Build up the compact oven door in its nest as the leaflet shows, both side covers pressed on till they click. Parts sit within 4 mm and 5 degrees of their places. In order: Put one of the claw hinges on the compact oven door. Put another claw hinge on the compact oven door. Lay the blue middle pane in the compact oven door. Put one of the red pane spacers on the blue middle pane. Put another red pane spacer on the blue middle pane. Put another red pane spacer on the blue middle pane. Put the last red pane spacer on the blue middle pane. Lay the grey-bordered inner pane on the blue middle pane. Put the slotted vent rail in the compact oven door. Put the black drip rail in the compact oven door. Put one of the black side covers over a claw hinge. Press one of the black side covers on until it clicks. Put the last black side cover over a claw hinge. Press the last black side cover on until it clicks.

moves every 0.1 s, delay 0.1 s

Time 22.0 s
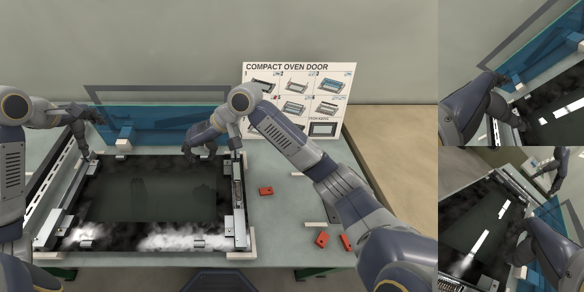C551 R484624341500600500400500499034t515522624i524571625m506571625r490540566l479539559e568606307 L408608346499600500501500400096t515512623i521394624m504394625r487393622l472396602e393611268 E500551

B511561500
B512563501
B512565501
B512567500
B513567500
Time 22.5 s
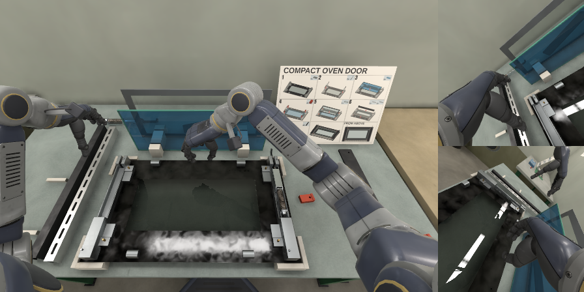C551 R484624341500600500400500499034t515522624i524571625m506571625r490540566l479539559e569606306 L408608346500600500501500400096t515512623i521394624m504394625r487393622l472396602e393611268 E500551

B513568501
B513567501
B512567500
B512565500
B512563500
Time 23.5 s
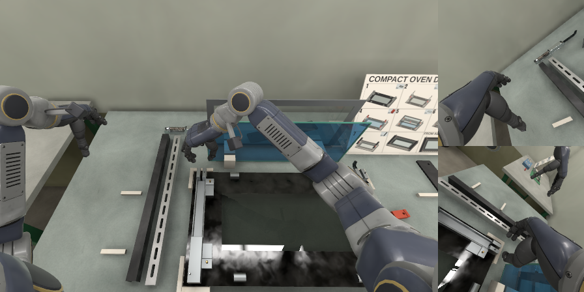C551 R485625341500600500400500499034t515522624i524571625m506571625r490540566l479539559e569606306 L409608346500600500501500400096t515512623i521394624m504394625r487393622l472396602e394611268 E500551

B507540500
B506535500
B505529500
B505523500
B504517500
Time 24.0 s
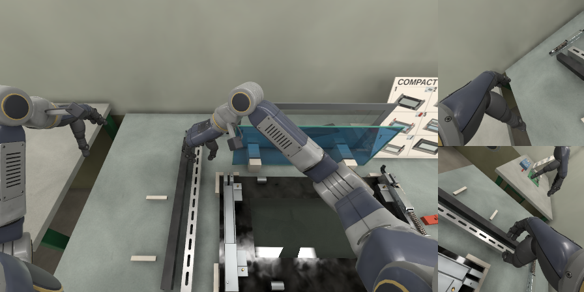C551 R485625340500600500400500499034t515522624i524571625m506572625r490540566l479539559e570606306 L409608346500600500501500400096t515512623i521394624m504394625r487393622l472396602e394611268 E500551

B502511500
B501505500
hold
hold
hold
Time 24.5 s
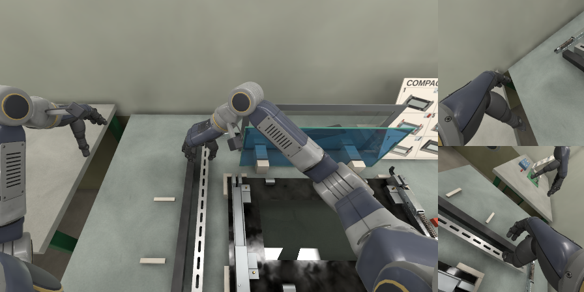C551 R485624341500600500400500499034t515522624i524571625m506571625r490540566l479539559e569606306 L409608346500600500501500400096t515512623i521394624m504394625r487393622l472396602e394611268 E500551

hold
hold
hold
hold
hold
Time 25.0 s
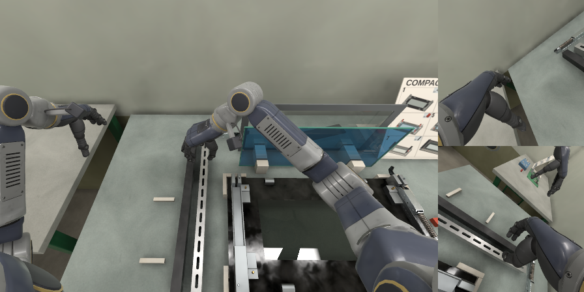C551 R484625341500600500400500499034t515522624i524571625m506572625r490540566l479539559e569606306 L408608346500600500501500400096t515512623i521394624m504394625r487393622l472396602e394611268 E500551

R501499490500504500500t500493500i500507500m500507500
R501501481500509500500
R504507472500515500500
R508514469500520500500
R514527478500523500500
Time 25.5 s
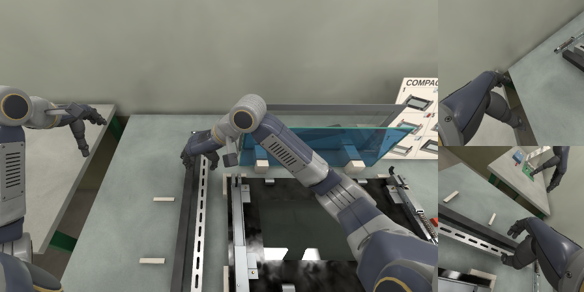C551 R485627332500600500401500516048t515516624i524578625m506578625r490540566l479539559e571611301 L408608346500600500501500400096t515512623i521394624m504394625r487393622l472396602e394611267 E500551

R518539494500524500500
R518539511500526500500
R516531525500527500500
R510517538500526500500e496501501
R505504548500525500500e494490521
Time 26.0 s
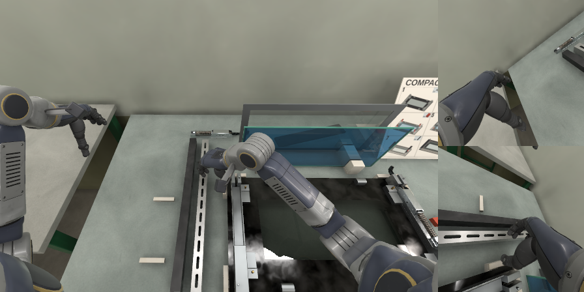C551 R493645336500600499420500560048t515515624i524578625m506578625r490540566l479539559e573626282 L408608346500600500501500400096t515512623i521394624m504394625r487393622l472396602e393611268 E500551

R502497552501524500500e489485529
R501496551501523500500e486484530
R501495551501522500500
R501495551501523500500
R500495551501523500500
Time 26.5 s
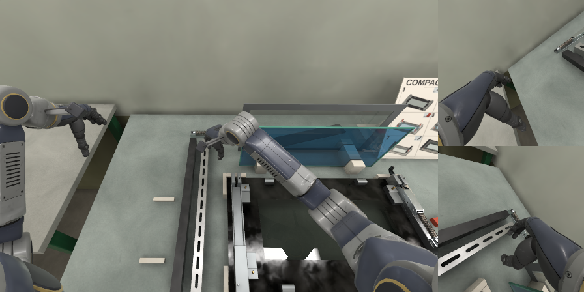C551 R494644364500600499453500588048t515515624i524578625m506578625r490540566l479539559e567618295 L408608346500600500501500400096t515512623i521394624m504394625r487393622l472396602e393611268 E500551

R500495552500523500500
R500494552500523500500
R500496549501522500500e470469526
R500507536501516500500
R501518522501510500500
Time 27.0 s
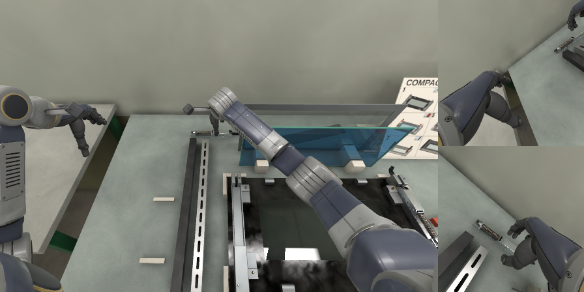C551 R494643392500600499493501600048t515515624i524578625m506578625r490540566l479539559e553605309 L408608346500600500501500400096t515512623i521394624m504394625r487393622l472396602e394611267 E500551

R501521509501505500500
R501516502
R500508499
R500502498
hold
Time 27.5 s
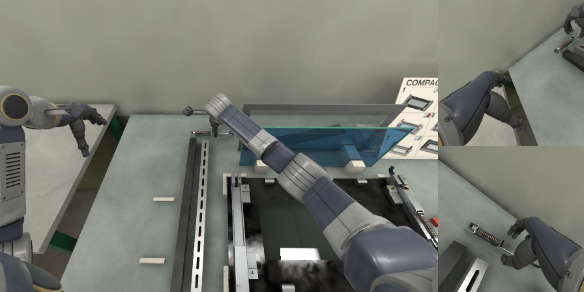C551 R494651396500600500500500600048t515515624i524578625m506578625r490540566l479539559e547603310 L408608346500600500501500400096t515512623i521394624m504394625r487393622l472396602e393611267 E500551

hold
R501504498t500505500i500496500m500496500
R501509498i500495500m500495500
R501510498t500505500m500495500
R501508499t500504500i500495500m500495500
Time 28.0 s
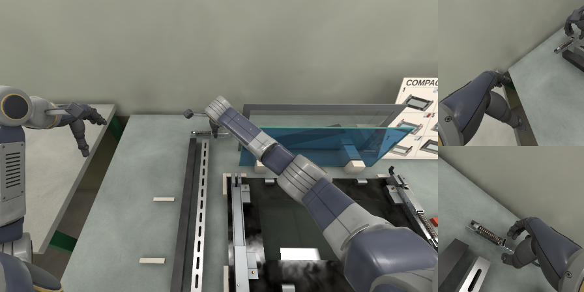C551 R494654395500600500500500600040t515519624i524575625m506574625r490540566l479539559e547604310 L408608346500600500501500400096t515512623i521394624m504394625r487393622l472396602e393611267 E500551

Rt500504500i500495500m500495500
Rm500495500
R501503498t500504500i500496500m500495500
Rt500504500i500496500m500495500
Rt500504500i500496500m500495500
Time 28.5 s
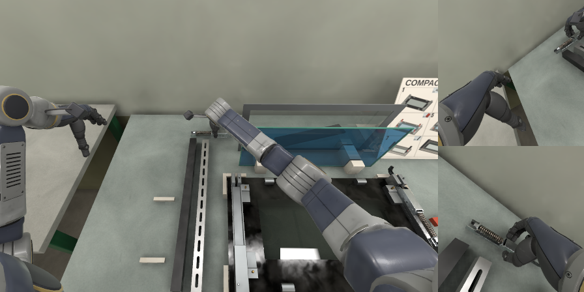C551 R494655396500600501500499600027t515525624i524567625m506566625r490540566l479539559e547604310 L408608347500600500501500400096t515512623i521394624m504394625r487393622l472396602e394611268 E500551

Rt500504500i500495500m500495500
Rt500504500i500495500m500495500
Rt500504500i500495500m500501500
Rt500499500i500495500
Rt500510497i499496499m500494498r500500499l500500499
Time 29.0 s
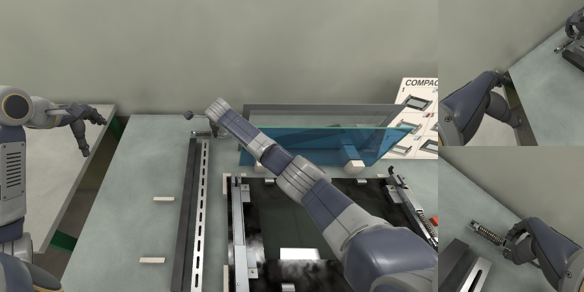C551 R494655396500600501500499600020t515528625i524562626m506564625r490540566l479539559e547604310 L408608347500600500501500400096t515512623i521394624m504394625r487393622l472396602e393611268 E500551

Rt502521493i498491497m500489496r500500497l500500498
Rt503530489i497488495m499486494l500500497
R501502498r500500497
R501494498i498486495m499486494r500500497l501501497
R501482498
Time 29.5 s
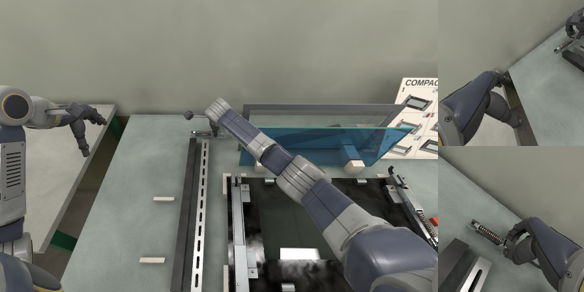C551 R494655396500600500500500600016t515530624i523562625m506561625r490540562l479539556e547604310 L408608347500600500501500400096t515512623i521394624m504394625r487393622l472396602e393611268 E500551

R501464500r500500497l501501498
R501452498r500501497l500500498
R501446494500497500500e507483510
R501448489500493500500r500501498l500500498
R501462476500484500500
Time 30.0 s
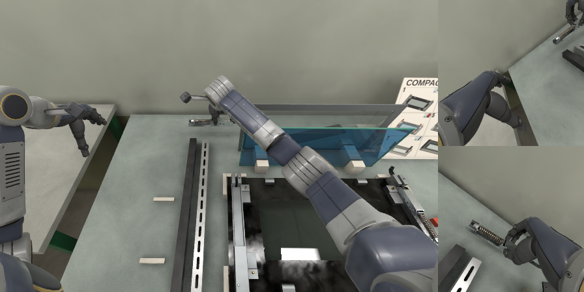C551 R494633394500600500497500600016t515530624i524561625m506561625r490541558l479540553e550600313 L408608346500600500501500400096t515512623i521394624m504394625r487393622l472396602e394611267 E500551

R501478462500475501500
R501491454500470501500r499501499l500501499
R501499452499469500500e526519483
R500503452499469500500e524516483
R500503453499468500500r500502499l500501499
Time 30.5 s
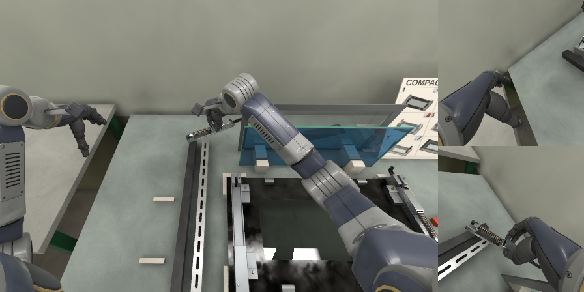C551 R494625373500600500450500587016t515530624i524561625m506561625r490542557l478541551e562606308 L408608346500600500501500400096t515512623i521394624m504394625r487393622l472396602e393611268 E500551

R500503453499468500500
R501503452499468501500
R501503452499469501500
R501503452499469501500
R501503451499468500500e510507489
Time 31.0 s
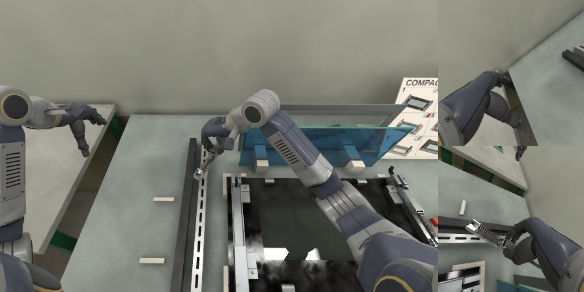C551 R494627345499600500408499539016t515530624i524561625m506561625r490543556l478542551e572615297 L408608346500600500501500400096t515512623i521394624m504394625r487393622l472396602e393611268 E500551

R504502451499470500500e510506490
R513499451499475500500e511509484
R522495451499482501500e513511478
R531493454499490501500
R535495459
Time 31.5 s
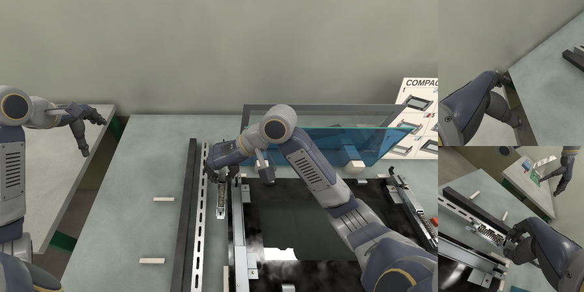C551 R503626320499600500400499500016t515530624i524561625m506561625r490543556l478542551e579621286 L408608346500600500501500400096t515512623i521394624m504394625r487393622l472396602e393611268 E500551

R528510471
R516526484
R506527492
R501520497
R501511499
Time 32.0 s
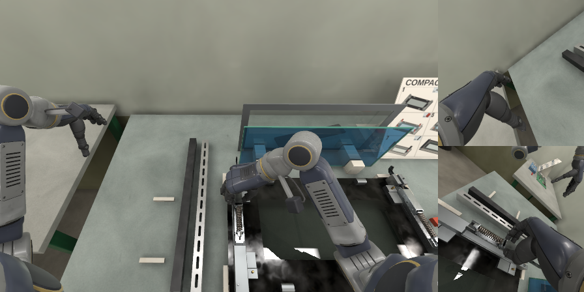C551 R511635311499600500400499500016t515530624i524561625m506561625r490543556l478542551e578630268 L408608346500600500501500400096t515512623i521394624m504394625r487393622l472396602e393611268 E500551

R501503499
hold
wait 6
R501500498500499500500
R501502498
R501504498501499500500
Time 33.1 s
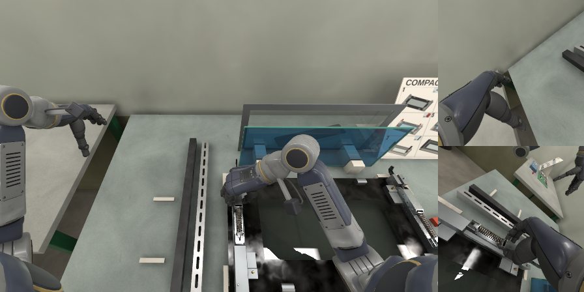C551 R511636311499600499400499499016t515530624i524561625m506561625r490543556l478542551e577630267 L408608346500600500501500400096t515512623i521394624m504394625r487393622l472396602e393611268 E500551

R501505498
R501505498
R501505499
R501505499
R501505499
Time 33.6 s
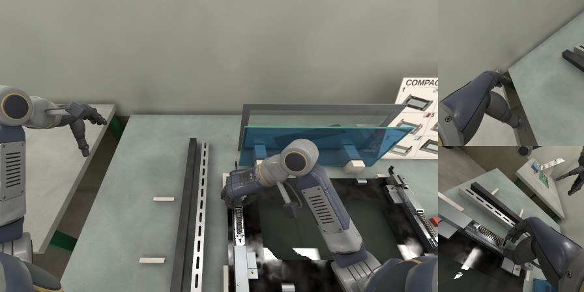C551 R512639311499600500400499498016t515530624i524561625m506561625r490543556l478542551e576631264 L408608346500600500501500400096t515512623i521394624m504394625r487393622l472396602e393611268 E500551

R500504499
R500504499
R501505499
R501505499
R501505499
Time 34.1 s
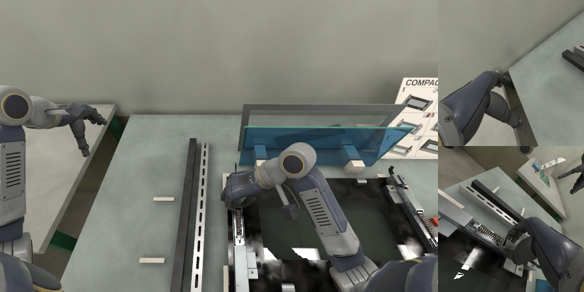C551 R512642311499600500400499498016t515530624i524561625m506561625r490543556l478542551e575632262 L408608346500600500501500400096t515512623i521394624m504394625r487393622l472396602e393611268 E500551

R501505499
R500504499
R500502499
R501501499
hold
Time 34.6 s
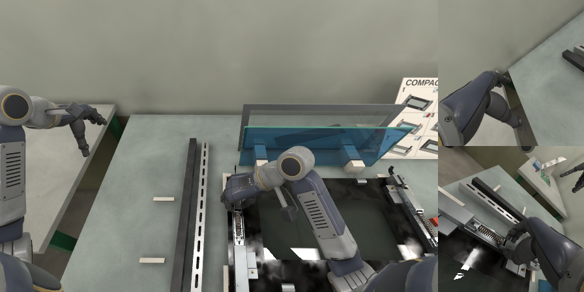C551 R512645311499600500400499498016t515530624i524561625m506561625r490543556l478542551e573633260 L408608346500600500501500400096t515512623i521394624m504394625r487393622l472396602e393611268 E500551

hold
Rt501514496i499493498m500493497
R501500499t500501500i500499500m500499500
R501499499t500499500i500502500m500501500
R501498499t500498500i500503500m500503500
R501493499t500497500i500504500m500504500
R501485499t500493500i500508500m500508500r500499502l500499501
R501477499t500495500m500507500r500496504l501497503e514490522
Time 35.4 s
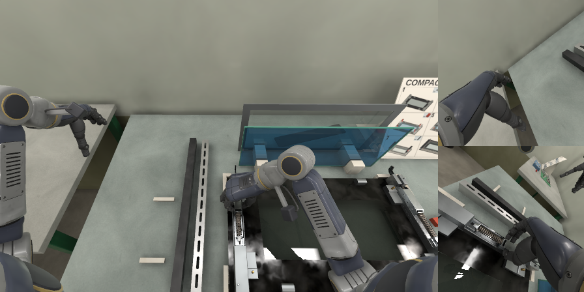C551 R512643311499600500400499498023t515527625i524565626m506564625r490543556l478542551e574632261 L408608346500600500501500400096t515512623i521394624m504394625r487393622l472396602e393611268 E500551

R500471499r500499505l500499504e516487528
R500469499r500499503l501499503e512486529
R501471498r500501504l501499506e508486526
R501478499e505489519
R500485499r500501503
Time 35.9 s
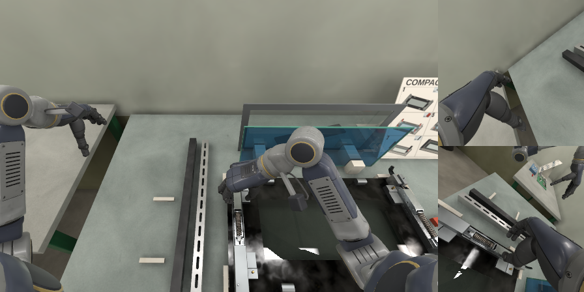C551 R512628311499600500400499498035t515522625i524571626m506571625r490541561l479539556e580626274 L408608346500600500501500400096t515512623i521394624m504394625r487393622l472396602e393611268 E500551

R500493498r500500502
R501498499t500501500
Rr500499501
Rr500499501
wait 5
R501500499 B499498500
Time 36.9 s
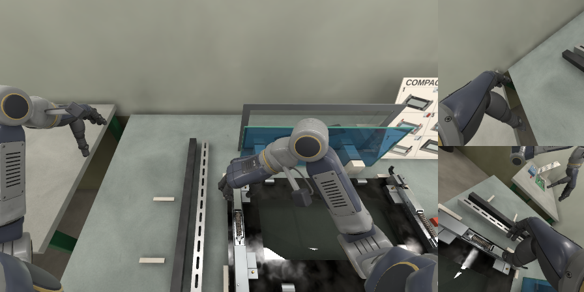C551 R512625311499600500400499498034t515523625i524571626m506571625r490541566l479539559e581624277 L408608346500600500501500400096t515512623i521394624m504394625r487393622l472396602e393611268 E500551

B496491500
R501500499 B491482500
R503500498500500500500 B486472499
B481464499
B478456499
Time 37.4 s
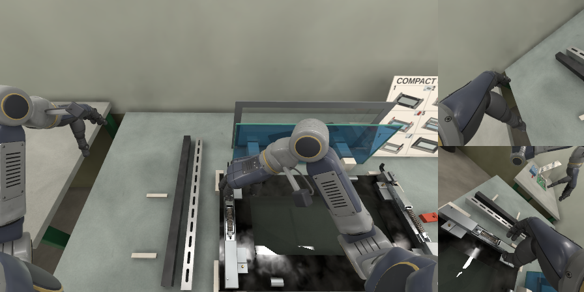C551 R512625310500600500400500498034t515523625i524571626m506571625r490541566l479539559e581624278 L409608346500600499501499400096t515512623i521394624m504394625r487393622l472396602e393611268 E500551

B475450499
B472446499
B471443499
B470441499
B470441499
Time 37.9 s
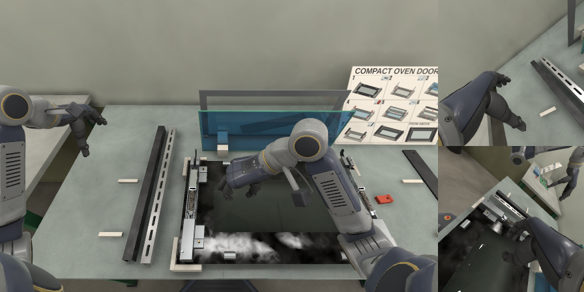C551 R512625311500600500400500498034t515523625i524571626m506571625r490541566l479539559e578624279 L408608346500600500501500400096t515512623i521394624m504394625r487393622l472396602e390611269 E500551

B471443499
B473445499
B475450499
B478456499
B481463499
